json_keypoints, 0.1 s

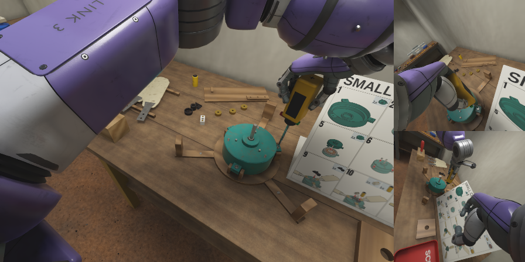R 463 -332 321, 0 0 -100, 61 79 0, 16, tips 17 25 106, 17 69 108, 6 44 74, -10 40 66. L 580 29 227, 9 -1 -100, -34 -94 -2, 36, tips 16 -20 124, 21 -71 126, 4 -71 125, -12 -66 122. Base. Head 32 47. Camera 161 43 490, 58 36 -73, 53 -85 0
{"right": {"points": [462.4, -332.0, 441.4, 451.9, -345.9, 321.4, 473.7, -317.6, 321.5], "thumb": [16.7, 25.3, 106.2], "index": [17.3, 68.7, 107.9], "middle": [6.3, 43.5, 74.0], "ring": [-9.9, 40.5, 66.0]}, "left": {"points": [569.1, 30.4, 346.8, 570.3, 2.3, 226.9, 589.4, 55.1, 227.8], "thumb": [15.6, -19.6, 124.4], "index": [21.2, -70.8, 125.6], "middle": [4.3, -70.5, 125.3], "ring": [-12.1, -65.8, 121.8]}, "base": [0.0, 0.0, 0.000], "head": [0.564, 0.819]}

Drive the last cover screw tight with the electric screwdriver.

{"right": {"points": [462.4, -332.0, 441.6, 451.8, -346.1, 321.6, 473.8, -317.5, 321.7], "thumb": [16.6, 25.3, 106.1], "index": [17.3, 68.6, 107.9], "middle": [6.3, 43.1, 73.6], "ring": [-9.9, 40.5, 66.1]}, "left": {"points": [570.5, 30.1, 340.5, 572.7, 9.4, 220.5, 586.6, 48.2, 221.2], "thumb": [16.6, -47.6, 116.5], "index": [20.7, -54.5, 121.6], "middle": [4.6, -61.8, 122.2], "ring": [-11.7, -63.7, 121.3]}, "base": [0.2, 0.1, 0.000]}
